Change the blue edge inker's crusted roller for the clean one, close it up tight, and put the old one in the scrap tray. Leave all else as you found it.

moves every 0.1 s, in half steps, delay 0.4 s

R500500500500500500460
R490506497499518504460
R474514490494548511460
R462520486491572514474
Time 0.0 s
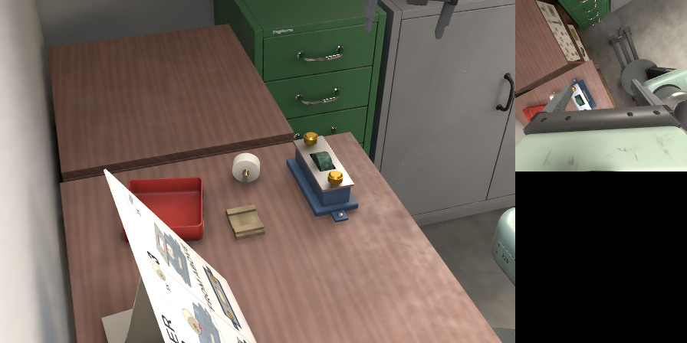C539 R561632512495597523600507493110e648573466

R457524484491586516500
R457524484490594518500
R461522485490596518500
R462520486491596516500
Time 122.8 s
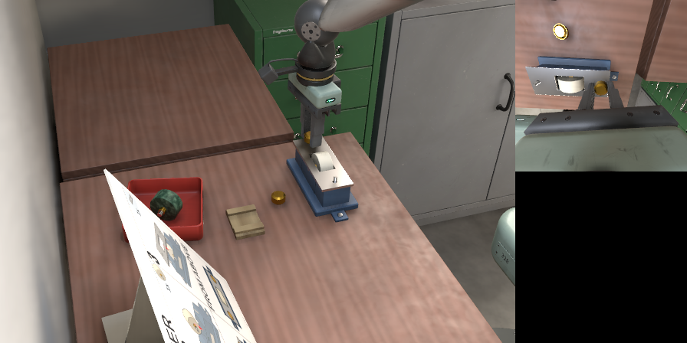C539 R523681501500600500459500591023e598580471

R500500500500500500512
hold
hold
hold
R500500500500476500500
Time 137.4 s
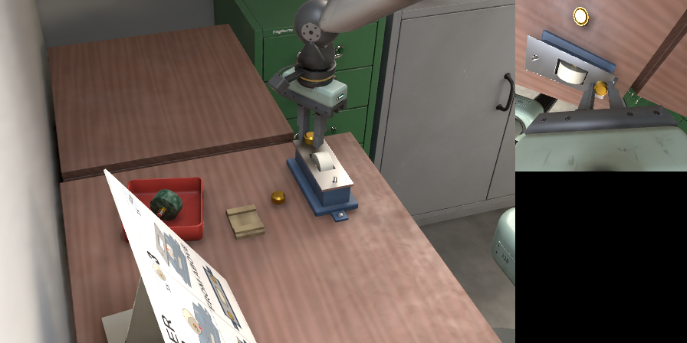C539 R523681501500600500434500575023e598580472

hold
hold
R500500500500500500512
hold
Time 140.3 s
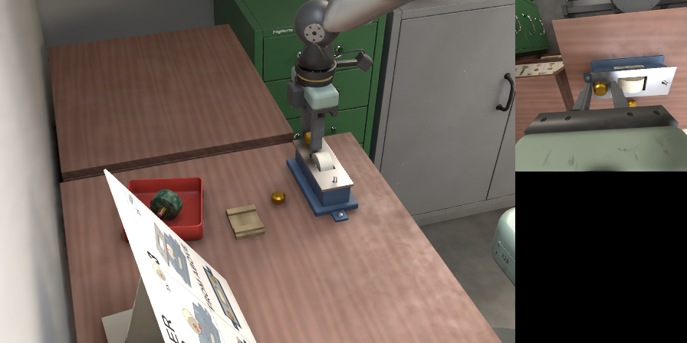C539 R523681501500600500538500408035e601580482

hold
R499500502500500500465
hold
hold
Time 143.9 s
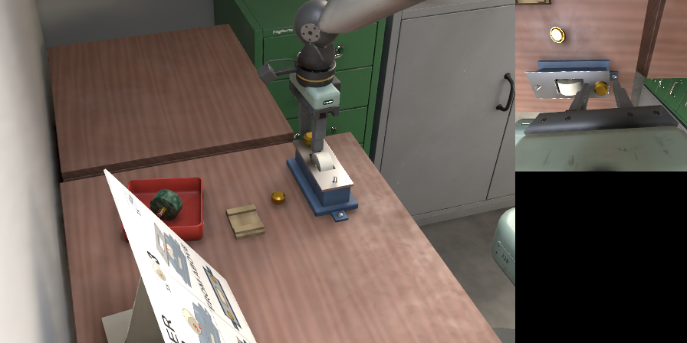C539 R523681501500600500465500594044e597580470

R486466477500428500500
R482478471500410500500
R482488469500404500500
R481496469500402500500
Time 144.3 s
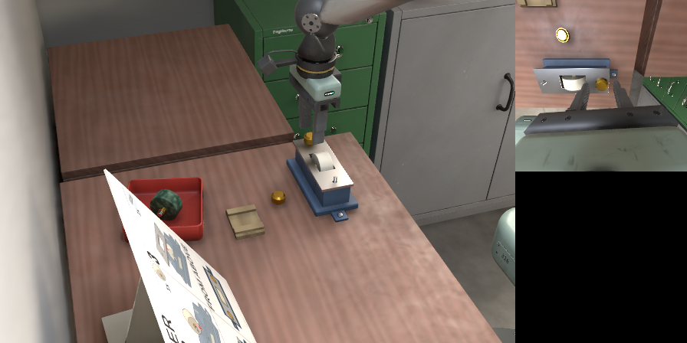C539 R523676500500600500460500592044e599579470

R482498471500400500500
R482500471500400500500
R484500472500402500500
R484500472500402500500e492504512
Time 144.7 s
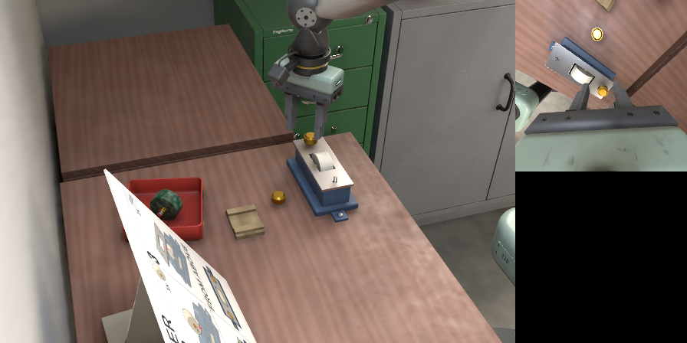C539 R520672494500600500415500553044e600579470

R484500472500402500500
R483502474500402500500
R484504472500400500500
R483508474500400500500
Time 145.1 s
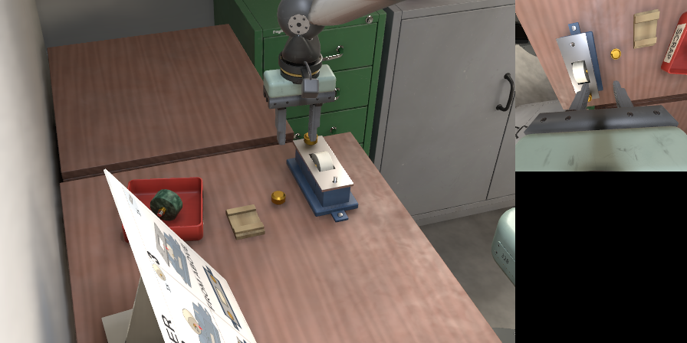C539 R515671487500600500404500470044e598580471

R485512474500402500500
R485518474500402500500
R488524479500402500500
R490532484500402500500
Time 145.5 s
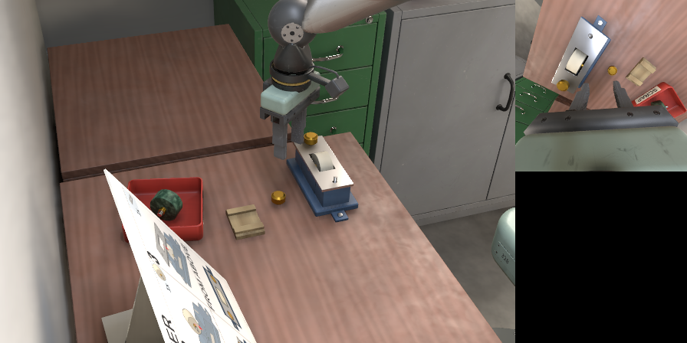C539 R512672481500600500452500413044e596581473

R493538489500406500500
R496544492500426500500e482514524
R499542497500452500500
R500524500500478500500
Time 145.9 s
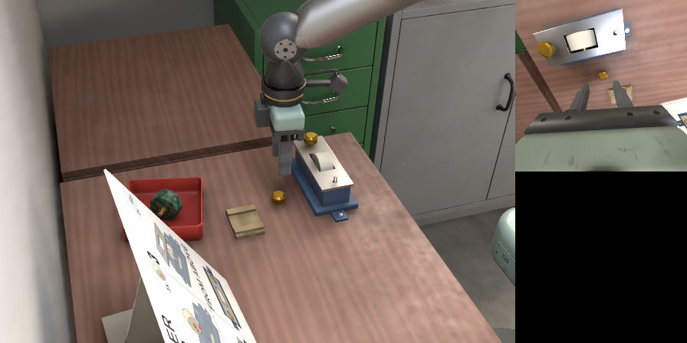C539 R509677476500600500525500403044e593583475

hold
R502500501
R502502501500500500500
R500500500
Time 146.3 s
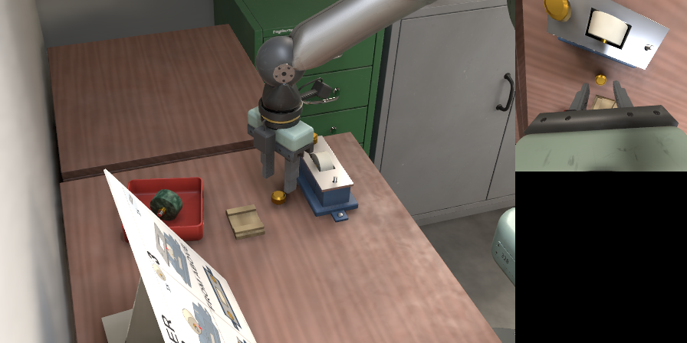C539 R508685475500600500567500426044e589586479

R500502500
R499512502
R499526502500498500500
R497534501
R500534500
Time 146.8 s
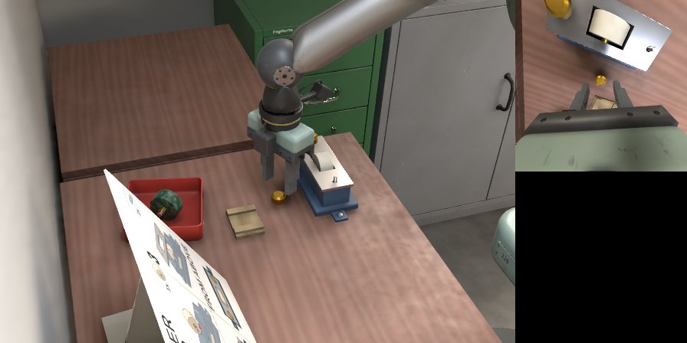C539 R508686475500600500568500427044e588586479

R500528500
R500520500
R500510500
hold
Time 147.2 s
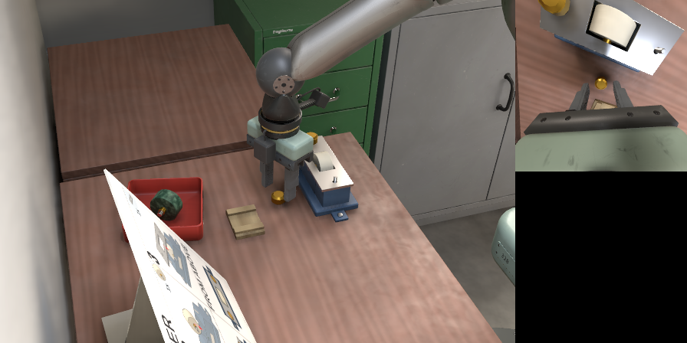C539 R508691475500600500569500427044e586587480

R500500500
hold
R500500500500500500460
R500500500500500500460
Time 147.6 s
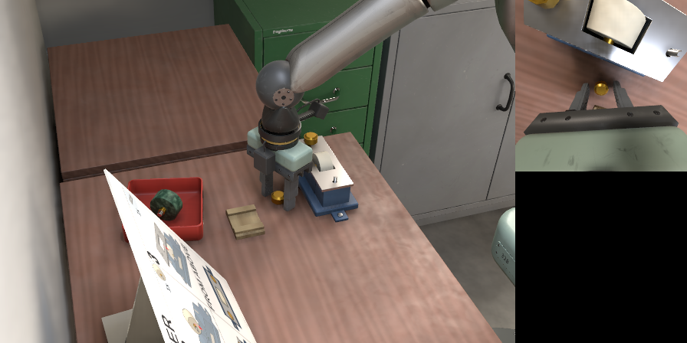C539 R508695475500600500569500427044e584589481

R500500500500500500460
R500500500500500500490
R500496500500500500490
R500480500500500500490
R500460500500498500500
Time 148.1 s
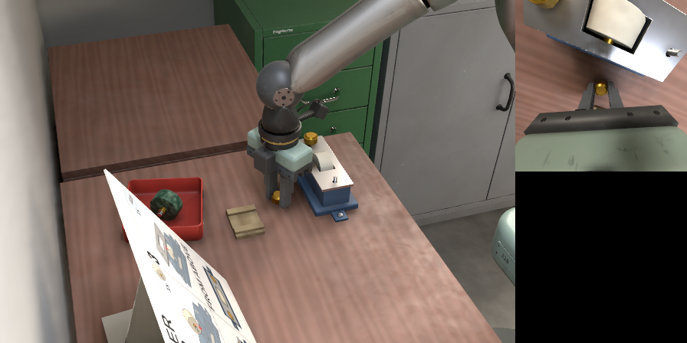C539 R508695475500600500569500427023e584589481

R500440500500492500500
R503430499500482500500
R511434499500452500500
R517446499500420500500
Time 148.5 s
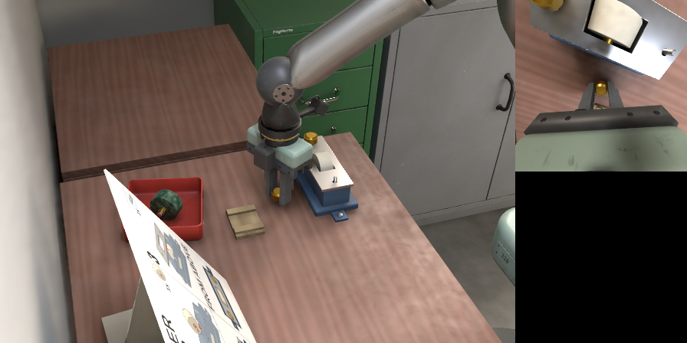C539 R508692475500600500569500428023e585588480

R526460498500408500500
R535470494500406500500
R542482494500404500500
R544490495500404500500
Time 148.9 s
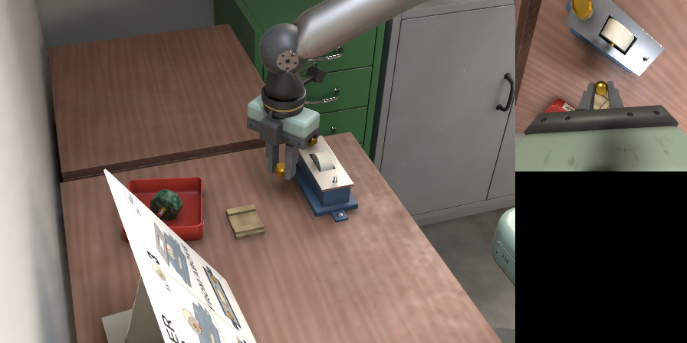C539 R509679475500600500582500442023e592584480

R544496495500404500500
R544500493500404500500
R549506492501404498500
R548512494501410498500e537488497
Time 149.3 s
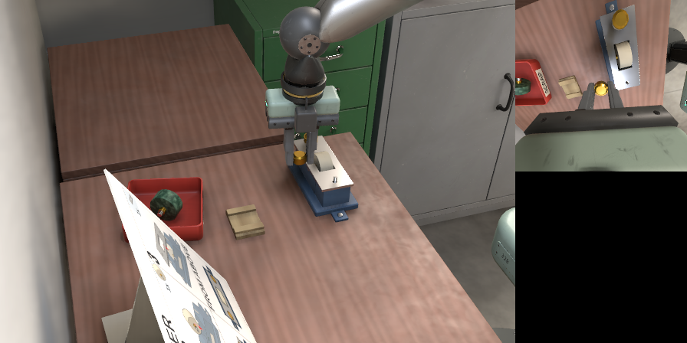C539 R517672474500600500598500520023e600580480

R535522496500432500500
R520528498500460500500
R507520498500482500500
hold
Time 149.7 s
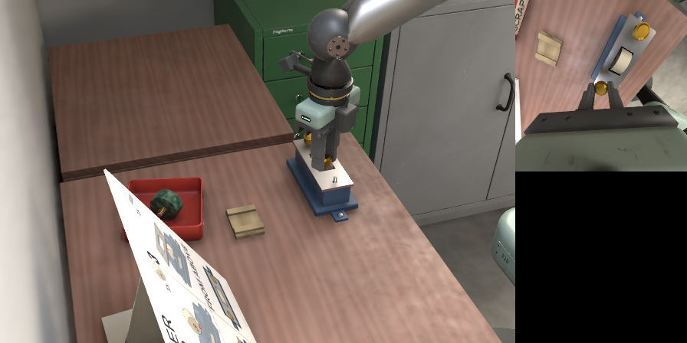C539 R528673472500600500560500580023e609577479

hold
R500498500500500500500
hold
R500502500
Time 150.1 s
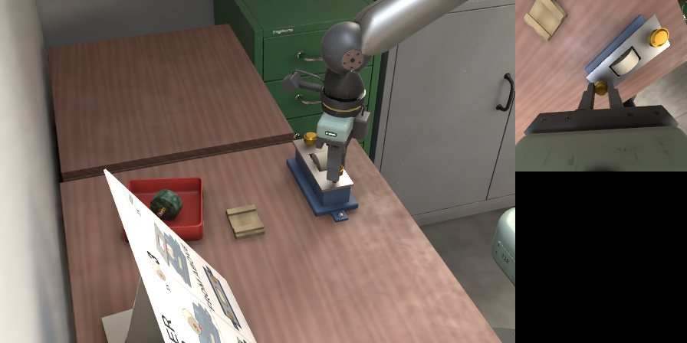C539 R532678472500600500536500593023e611576479

R500508500
R500514500
R500516500
R500514500
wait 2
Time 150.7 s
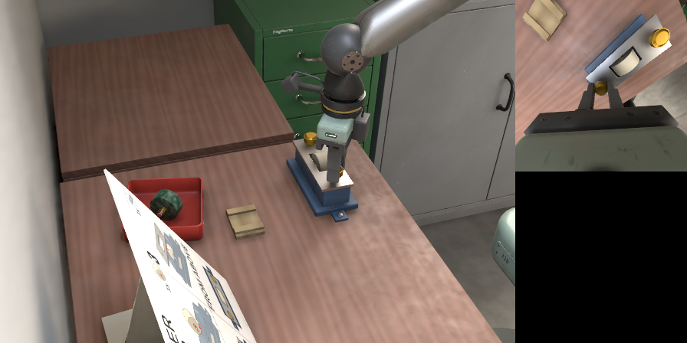C539 R531679472500600500536500593023e611577479

R500504500500542500500
R500504500500586500500
R500504500500602500500
R500504500500604500500
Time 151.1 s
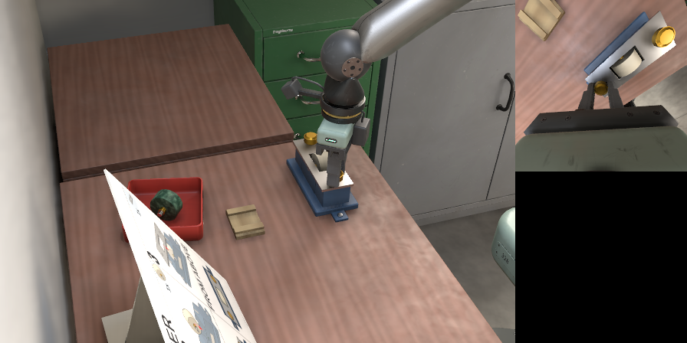C539 R532680472500600500536500593023e610577480

R500504500500604500500
R500504500500604500500
R500504500500604500500
R500504500500604500500
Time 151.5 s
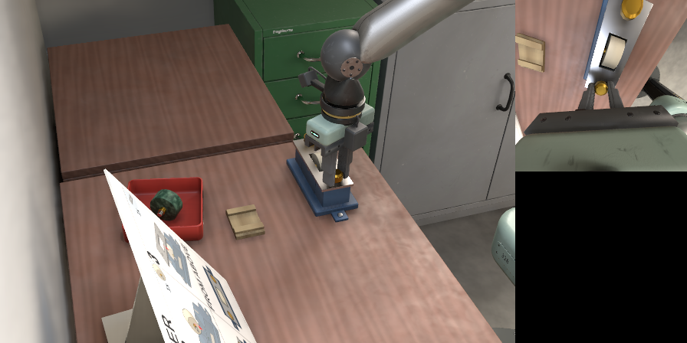C539 R532680472500600500577500564023e610577478

R500504500500604500500
R500504500500604500500
R500504500500604500500
R502504501500604500500
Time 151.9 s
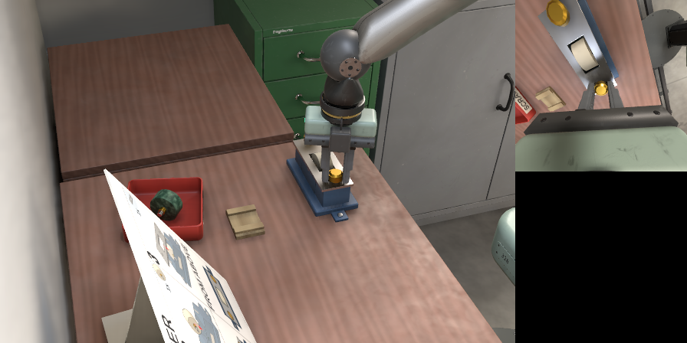C539 R532681472500600500598500481023e610576475

R502504501500604500500
R502504501500604500500e500500500
R502504501500604500500
R502504501500602500500
